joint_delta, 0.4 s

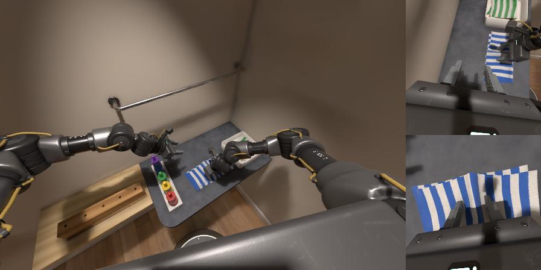R joints 58 28 -102 94 -37 -42 111, 500 -131 17, 37 17 -91, 42 -91 0, 48. L joints 76 28 -99 104 -34 -24 77, 551 27 206, 35 -55 -75, -92 -35 -18, 49. Torso joints 879. Base. Head -11 49. Camera 126 -15 773, 65 -13 -75, -20 -98 0

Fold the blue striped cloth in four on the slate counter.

R498501498496507502494495 L500499500499500501500500 B500500500
